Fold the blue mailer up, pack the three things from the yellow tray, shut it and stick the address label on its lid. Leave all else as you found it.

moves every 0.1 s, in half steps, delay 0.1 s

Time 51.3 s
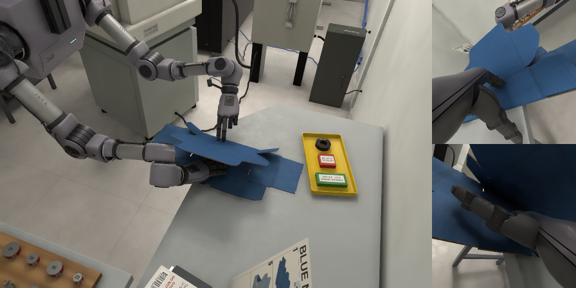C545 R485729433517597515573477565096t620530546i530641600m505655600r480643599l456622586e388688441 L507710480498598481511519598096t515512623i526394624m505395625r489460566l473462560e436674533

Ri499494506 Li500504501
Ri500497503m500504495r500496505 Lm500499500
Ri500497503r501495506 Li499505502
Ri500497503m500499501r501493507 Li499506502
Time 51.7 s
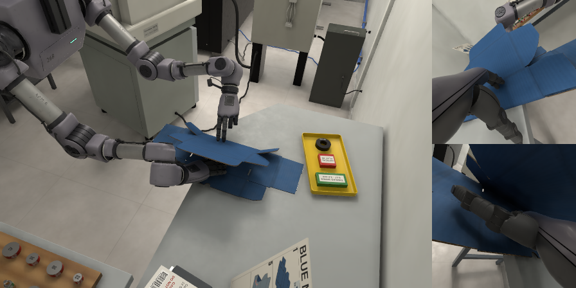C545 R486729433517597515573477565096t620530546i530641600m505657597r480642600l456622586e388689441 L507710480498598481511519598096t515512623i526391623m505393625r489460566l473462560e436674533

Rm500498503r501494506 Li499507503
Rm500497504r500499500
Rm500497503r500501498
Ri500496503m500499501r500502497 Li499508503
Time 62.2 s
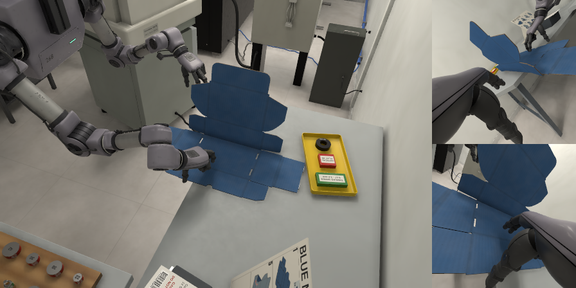C545 R485712433515598513573481565096t515488623i526606624m505606626r489540566l473538559e391687443 L480699535524595479434532568096t515512623i526396625m505393626r489460566l473462560e388697592

R500482500 L508498539497466496500
R501480498 L507500538497466496500
R503482499 L504502539498466499500
R500484500 L501502539497466501500
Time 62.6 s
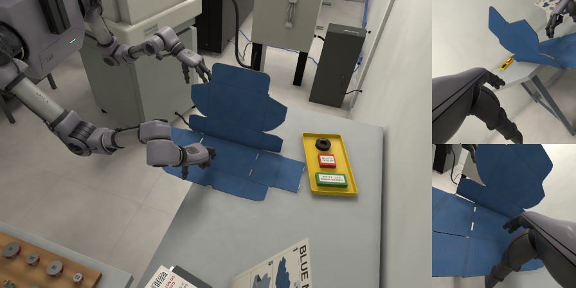C545 R485708433515598513573481565096t515488623i526606624m505606626r489540566l473538559e392686442 L481698543531594483419535548096t515512623i526396625m505393626r489460566l473462560e382697594

R500484500 L500502541499466502500
R500490500 L501502528502478501500
R500496500 L501502510
R500498500 L500502500500498500500
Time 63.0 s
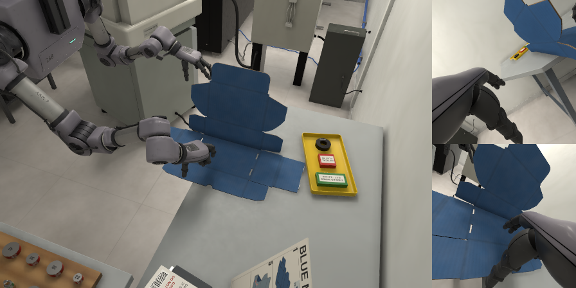C545 R485705433514598513573481565096t515488623i526606624m505606626r489540566l473538559e393685442 L482699551533594489411534531096t515512623i526396625m505393626r489460566l473462560e378697593

hold
hold
hold
L502500501
L503500499
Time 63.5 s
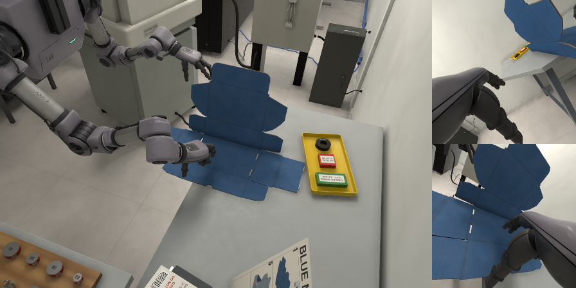C545 R485705433514598513573481565096t515488623i526606624m505606626r489540566l473538559e393685442 L482699551533594489411534530096t515512623i526396625m505393626r489460566l473462560e377697593

hold
hold
hold
hold
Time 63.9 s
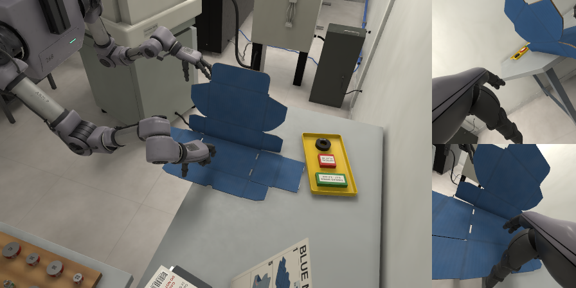C545 R485705433514598513573481565096t515488623i526606624m505606626r489540566l473538559e393685442 L482699550533594489411534530096t515512623i526396625m505393626r489460566l473462560e378698592

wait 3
B499495501
B495485504
B489473509
B484460513
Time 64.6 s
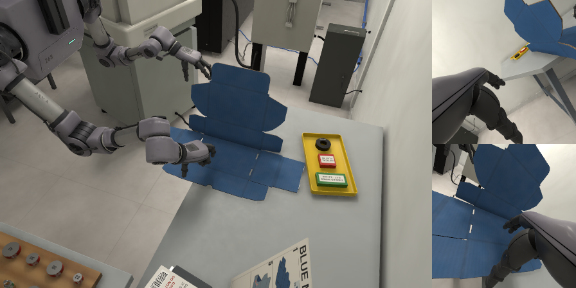C545 R484705432514598513573481566096t515488623i526606624m505606626r489540566l473538559e392685440 L481698550533594489411535530096t515512623i526396625m505393626r489460566l473462560e376698590

B481451515
B480447516
B479445516
B480447516
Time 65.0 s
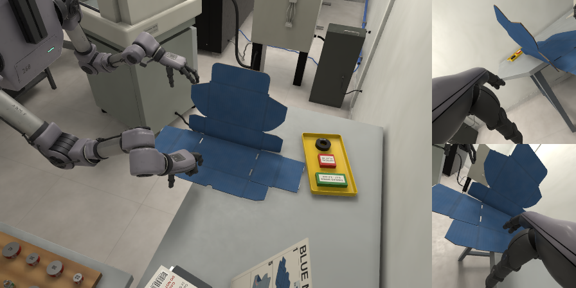C545 R473705421514598513570481569096t515488623i526606624m505606626r489540566l473538559e381685425 L464699538533594490410534526096t515512623i526396625m505393626r489460566l473462560e358698575

B482452515
B485460512
B489470509
B493483506
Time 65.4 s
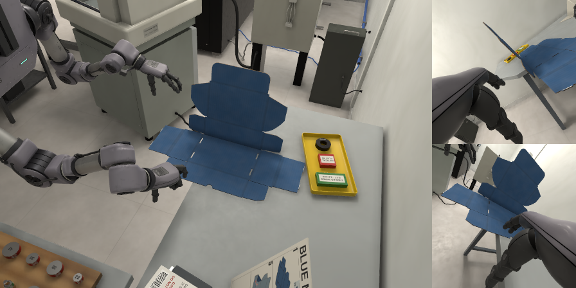C545 R462705408513598514567481572096t515488623i526606624m505606626r489540566l473538559e370685409 L448699525533594492409534522096t515512623i526396625m505393626r489460566l473462560e341698557

hold
hold
hold
hold
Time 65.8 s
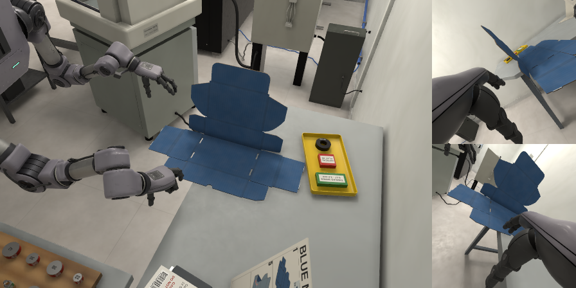C545 R460705406513598514566481573096t515488623i526606624m505606626r489540566l473538559e368685406 L445699523534594492408534521096t515512623i526396625m505393626r489460566l473462560e337698553

hold
hold
hold
hold
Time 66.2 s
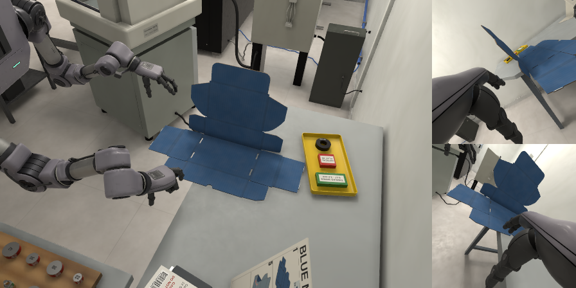C545 R460705406513598514566481573096t515488623i526606624m505606626r489540566l473538559e368685406 L445699523534594492408534521096t515512623i526396625m505393626r489460566l473462560e337698554

hold
hold
hold
hold
hold
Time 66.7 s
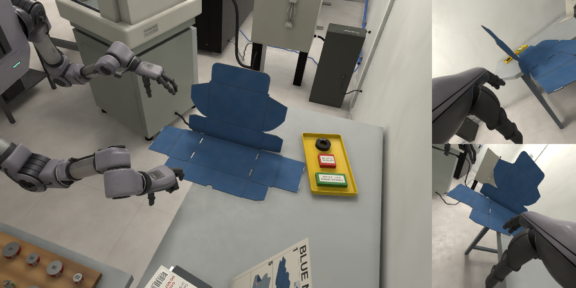C545 R460705406513598514566481573096t515488623i526606624m505606626r489540566l473538559e368685406 L445699523534594492408534521096t515512623i526396625m505393626r489460566l473462560e337698554

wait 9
R475538509509504487500 L523504504503500495500
R449576518516506475500 L544508503505498491500
R445586522519500474500 L532506488511502504500
R459576525520494477500 L520498468518506517500
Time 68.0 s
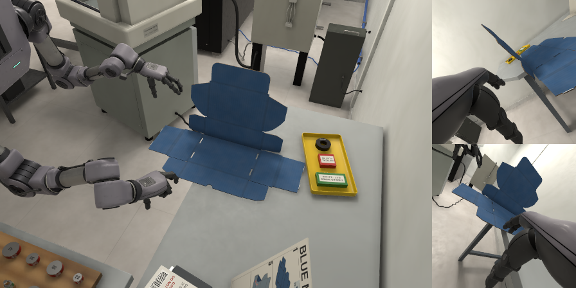C545 R454715409525595521565468569096t515488623i526606624m505606626r489540566l473538559e358693406 L451700523536593495409536522096t515512623i526396625m505393626r489460566l473462560e340699551

R481556517519492483500 L513490450519512524500
R495542513516492488500 L502486442516516529500
R500534512512494491500 L498484437511520529500
R502532513512496491500 L499480431507524529500
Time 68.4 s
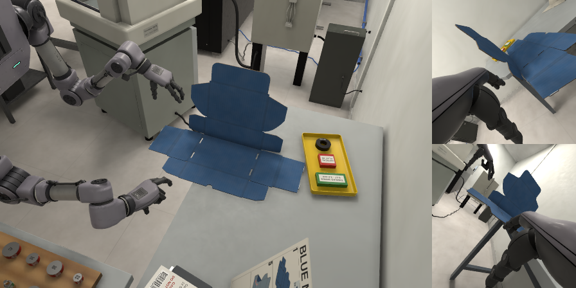C545 R450726413534588533556453568096t515488623i526606624m505606626r489540566l473538559e346698404 L452699514521598504407518532096t515512623i526396625m505393626r489460566l473462560e355702527

R506530510514498492500 L509478421504526530500
R510528508513500493500 L521476411503526527500
R513524505510504494500 L539480407501520523500
R512524507510508494500 L553488411501514519500
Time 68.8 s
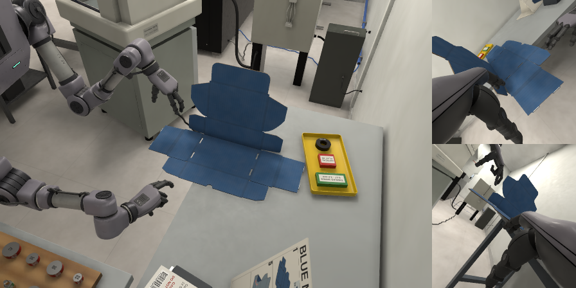C545 R452733416539582542552442563096t515488623i526606624m505606626r489540566l473538559e347697402 L454694494499600506415496552096t515512623i526396625m505393626r489460566l473462560e372696504

R507524508510512494500 L565502419501506514500
R503522506506514497500 L573514426500500509500
R503522504505514498500 L578528436501494503500
R503520504505514498500 L575536450500488500500
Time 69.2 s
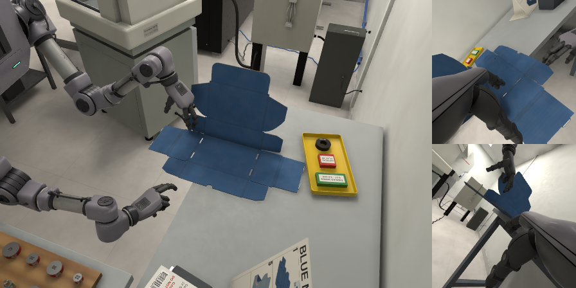C545 R454738418546578543555437555096t515488623i526606624m505606626r489540566l473538559e346698403 L469695476488599507418486555096t515512623i526396625m505393626r489460566l473462560e386684491

L548526471
R499502502 L515510494499496497500
hold
hold
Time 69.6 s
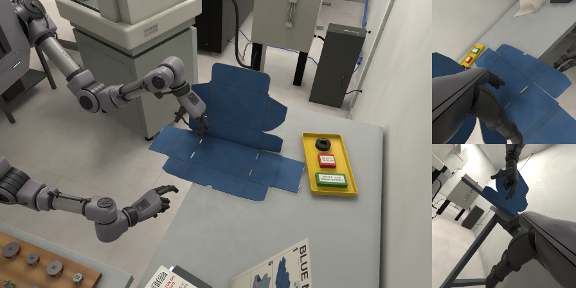C545 R454740418548577543558436551096t515488623i526606624m505606626r489540566l473538559e344698404 L477699471487599507415485551096t515512623i526396625m505393626r489460566l473462560e391679489

L500500500
hold
hold
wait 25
R507500495500498500500 L534522489500498500500
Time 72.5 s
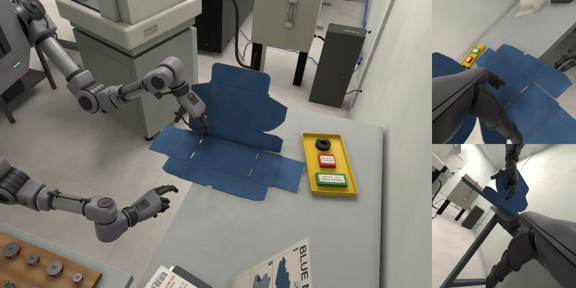C545 R454740418548577543558436551096t515488623i526606624m505606626r489540566l473538559e344698404 L477699471488599507415486551096t515512623i526396625m505393626r489460566l473462560e390680489

R516500491500496500500 L567544477500496500500
R529496502 L572548480501496498500
R536498517500498500500 L559546489501496498500
R534502530500498500500 L538546498
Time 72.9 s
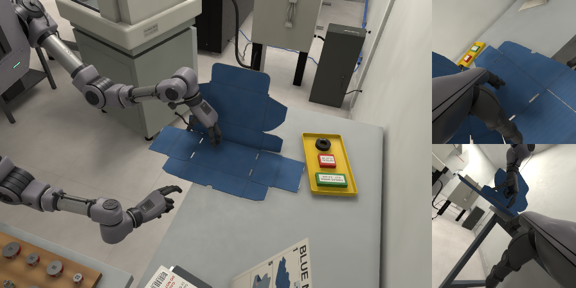C545 R459740418548576544556436552096t515488623i526606624m505606626r489540566l473538559e349696402 L489708467487599507414486549096t515512623i526396625m505393626r489460566l473462560e397674490

R528500529 L527542501
R516500516 L515538501
L504534500
R498500499 L494534503
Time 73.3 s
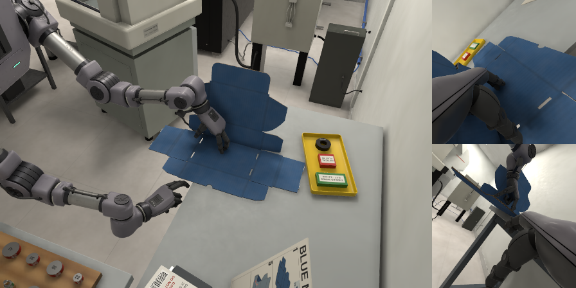C545 R465740423547576544556435552096t515488623i526606624m505606626r489540566l473538559e355693405 L495715467489599506413488548096t515512623i526396625m505398625r489460566l473462560e402670491

Lm500493500
Lm500491500
hold
Lm500489501
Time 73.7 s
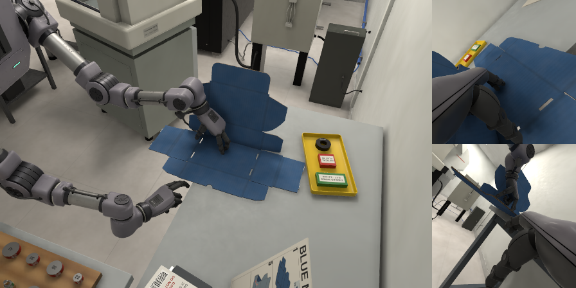C545 R464740423547576544556436552096t515488623i526606624m505606626r489540566l473538559e356693405 L496715467492600505413491549096t515512623i526396625m505400624r489460566l473462560e400672492

Lm500488501
R496502500 Lm500487501
R495502502 Lm500486501
hold
Lm500485500
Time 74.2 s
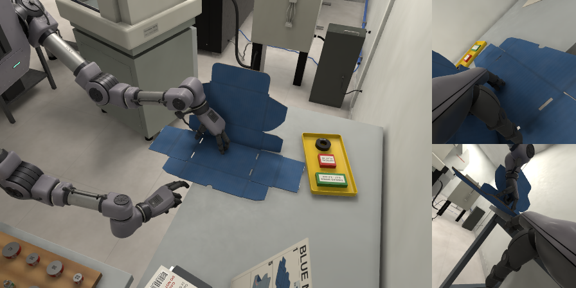C545 R464740423547576544556436552096t515488623i526606624m505606626r489540566l473538559e355694405 L495715467493600505413491549096t515512623i526396625m505399625r489460566l473462560e400672492

Lm500483500
Lm500482499
Lm500481499
L491530504m500481498
hold
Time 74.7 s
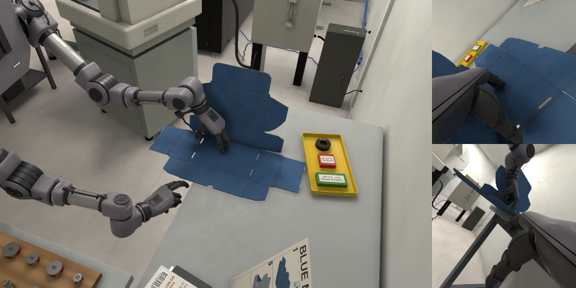C545 R464740423547576544556436552096t515488623i526606624m505606626r489540566l473538559e355694405 L496715467493600505413492549096t515512623i526396625m505397626r489460566l473462560e400672492

Lm500482497
Lm500482497
Lm500481497
hold
Lm500480496
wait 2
Lm500480496
Lm500481496
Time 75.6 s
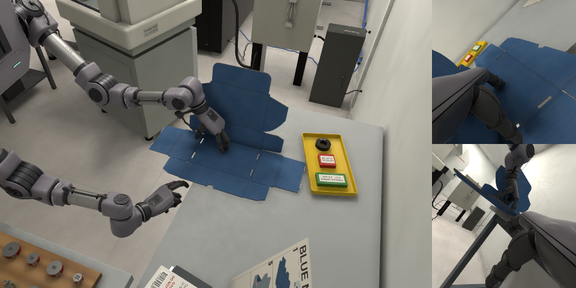C545 R464740423547576544556436552096t515488623i526606624m505606626r489540566l473538559e355694405 L495715467493600505413492549096t515512623i526396625m505393625r489460566l473462560e400673492

hold
hold
hold
Lm500488498
Lm500494499
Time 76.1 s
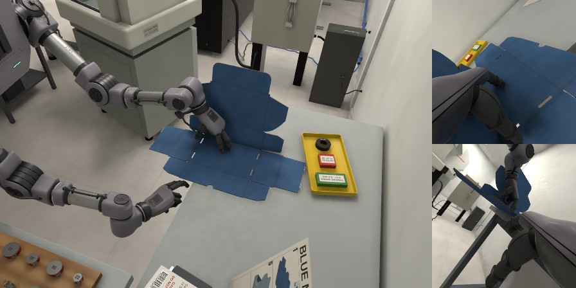C545 R464740423547576544556436552096t515488623i526606624m505606626r489540566l473538559e355694405 L495716467493600505413492548096t515512623i526396625m505382623r489460566l473462560e400673492

Lm500498501
Lm500502502
Li500498499m500504502
Lm500506503
Li500497499m500508503
Lm500509504
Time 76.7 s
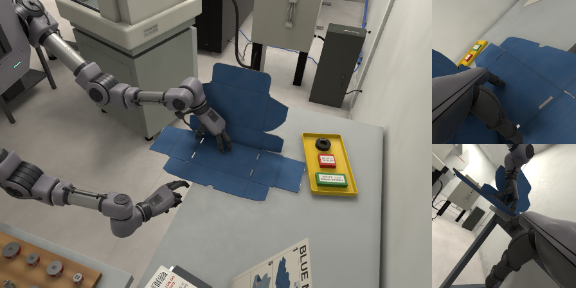C545 R464740423547576544556436552096t515488623i526606624m505606626r489540566l473538559e355694405 L496716467493600505413492548096t515512623i526397625m505382623r489460566l473462560e400672492

Li501495498m500511504
R496488498 Lm500513504
R496466495500496500500 Li500499500m500515504
R496450495500494500500 Li500499500m500517504
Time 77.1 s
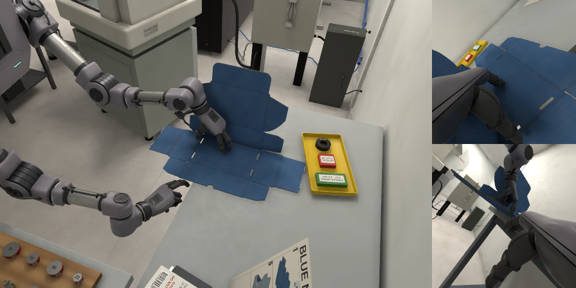C545 R464737423547576544556435552096t515488623i526606624m505606626r489540566l473538559e355694405 L496715467493600505413492548096t515512623i526395625m505383623r489460566l473462560e400672492

R497446496500494500500 Lm500519504
R503444504500492500500m500502499 Lm500520504
R510444510500488500500m500505498 Lm500521504
R521442516498486504500i500499501m500507498 Lm500522504
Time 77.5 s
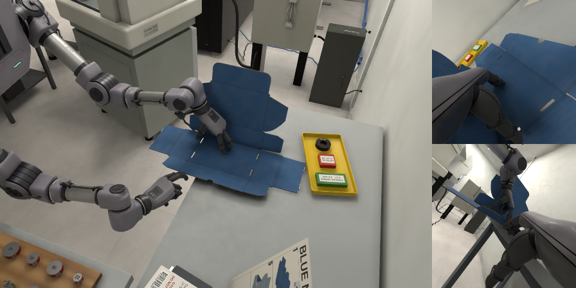C545 R465726422544577546553436556096t515488623i526605624m505601626r489540566l473538559e355694405 L496715467493600505413492548096t515512623i526395625m505385623r489460566l473462560e400672492

R533444518491484509500m500509498 Li500499500m500524504
R542450523483486514500i500501500m500509498 Lm500523504
R550454530478494520500m500509498 Lm500522504
R552462535474502522500 Lm500522503
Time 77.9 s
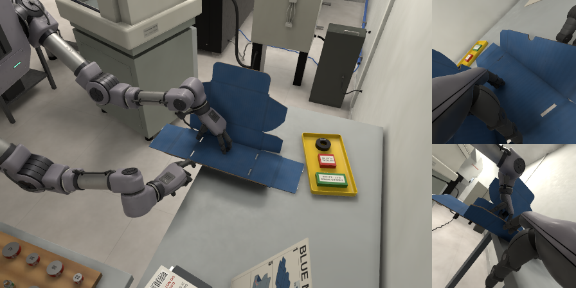C545 R473714425534584543551445566096t515488623i526604625m505605625r489540566l473538559e366687407 L497715467493600505412492548096t515512623i526394624m505392625r489460566l473462560e400672492

R551468539471506523500m500506499
R548478542472508521500i500503499
R548488546475508521500i500505498m500502500
R542500548480504516500m500500501 Lm500516503
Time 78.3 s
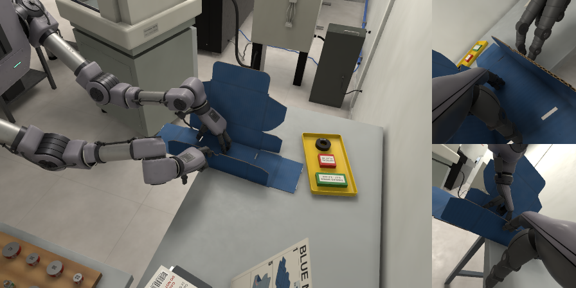C545 R484708432521595525561468572096t515488623i526602626m505611624r489540566l473538559e381674416 L497715467493600505413492548096t515512623i526394624m505396625r489460566l473462560e400672492

R532508545485502510500i501507497m500497501 Lm500515503
R519516536492502507500m500497501 Lm500514503
R504524523i501508497m500497500
R496530511497500501500i501508497 Lm500513502
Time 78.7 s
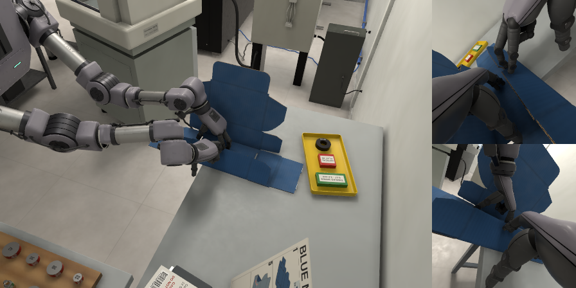C545 R491709439514598516565478573096t515488623i526602625m505608625r489540566l473538559e391659421 L497715467493600505413492548096t515512623i526394624m505397626r489460566l473462560e401672492

R493534508i501509496m500498500 Lm500512502
R493536508 Lm500512502
R493534508 Lm500511502
R491532509 Lm500510502
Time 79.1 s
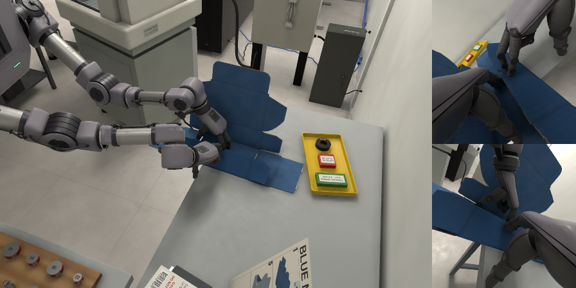C545 R492712439516597518563476574096t515488623i526608623m505606625r489540566l473538559e392657420 L497715467493600505412492548096t515512623i526394624m505397626r489460566l473462560e400672492

hold
Ri500503499m500500501 Lm500509502
Ri500502499
Lm500508502
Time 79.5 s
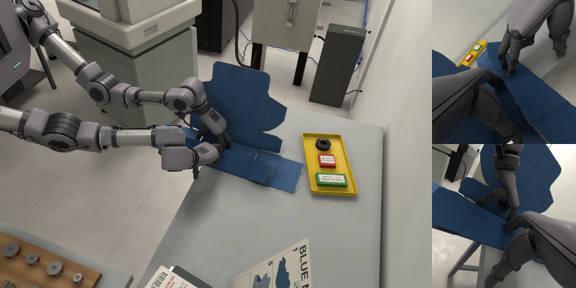C545 R492713439517597519563475574096t515488623i526609623m505607625r489540566l473538559e392657419 L497715467493600505412492548096t515512623i526394624m505396626r489460566l473462560e400672492

Ri500499500
Lm500507503
Ri500498501
Ri500497501
Lm500506502
Ri500496501
Ri499495502
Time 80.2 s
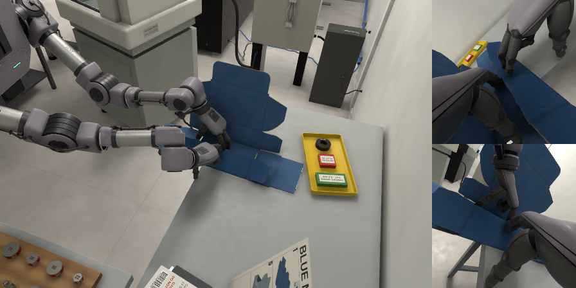C545 R492713439517597519563474573096t515488623i526609623m505606626r489540566l473538559e392657419 L497715467493600505412492548096t515512623i526394624m505396626r489460566l473462560e400672492

Lm500505502
Ri499494502
Ri499493502
Ri499492502 Lm500504502
Ri499490503
Ri499488504
Ri499486504 Lm500503502
hold
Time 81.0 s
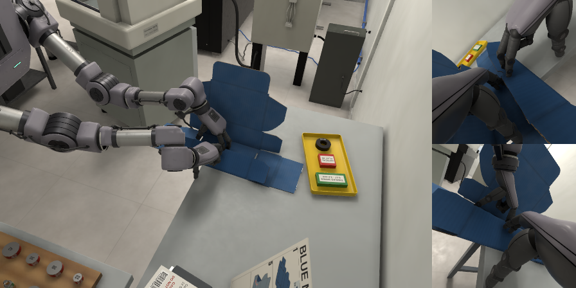C545 R492713439517597520563474573096t515488623i526607624m505606626r489540566l473538559e392657419 L497715467493600505412492548096t515512623i526394624m505395625r489460566l473462560e400672492

Ri499486503
Ri499486503 Lm500502502
hold
Ri499486503
Lm500501502
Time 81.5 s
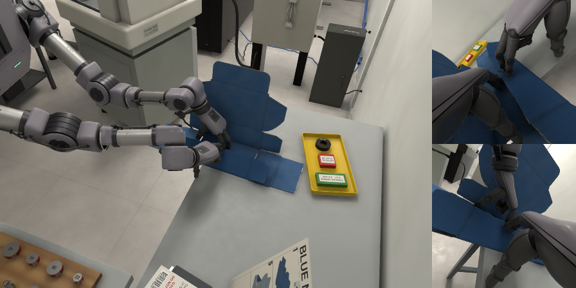C545 R493712440517597520563474573096t515488623i526604625m505606626r489540566l473538559e392657419 L497715467493600505413492548096t515512623i526394624m505395625r489460566l473462560e400672492

hold
Ri499486503
Lm500500502
hold
hold
Lm500499501
hold
hold
hold
Lm500499501
hold
hold
Lm500498502
hold
hold
hold
hold
hold
Lm500497501
hold
hold
hold
hold
Lm500497501
hold
Lm500496501
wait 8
Lm500495501
hold
R485524503
R485506503 Lm500495500
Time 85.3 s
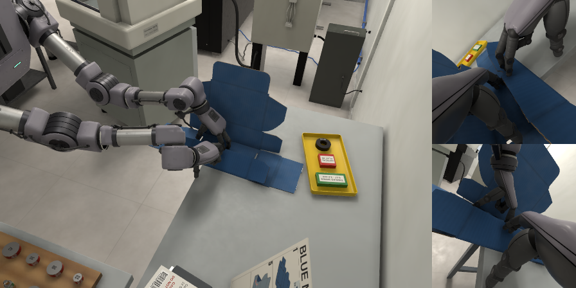C545 R493712440517597520563474573096t515488623i526603625m505606626r489540566l473538559e392657419 L496715467493600505413492548096t515512623i526394624m505394625r489460566l473462560e400672492

R483488498
R481474485i499492502
R480470466497500501500i501509499
R475484445505498496500i501513497m500501499
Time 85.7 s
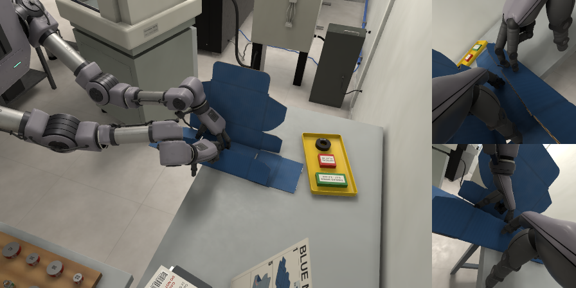C545 R490708438515597517564478573095t515488623i524590628m505605626r489540566l473538559e390660421 L496715467493600505413492548096t515512623i526394624m505392625r489460566l473462560e400672492

R470496434511498492500i501513496m500502499 L487524500
R474496440513500489500 L487516500m500498501
R480484457512500491500t500499500m500501500 L487500500m500498502
R489466478m500500501 L484474500m500500502
